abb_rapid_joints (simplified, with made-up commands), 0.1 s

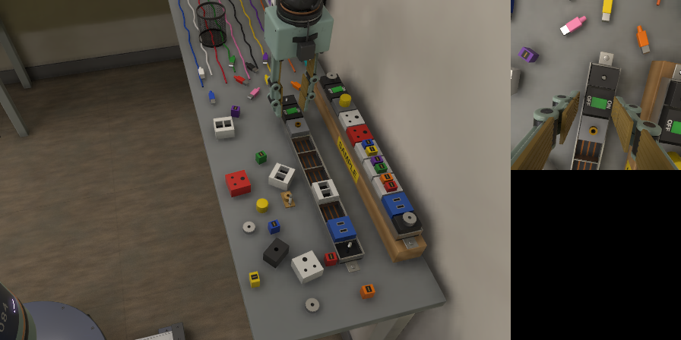R joints -20 43 92 0 45 107, 821 294 65, 0 0 -100, 100 5 0, 53. Torso joints 28. Base. Camera 532 -459 817, 16 60 -78, 97 -25 1
MoveAbsJ [-20.4,43.2,91.7,-0.1,44.9,107.5], v10, fine, tool0;
g_MoveTo 52.8;
Set_torso [27.6];
Set_base [0.0,0.0,0.0];

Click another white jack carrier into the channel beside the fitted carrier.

MoveAbsJ [-21.1,41.2,95.1,0.0,43.5,95.1], v150, fine, tool0;
Set_base [0.2,0.0,0.0];
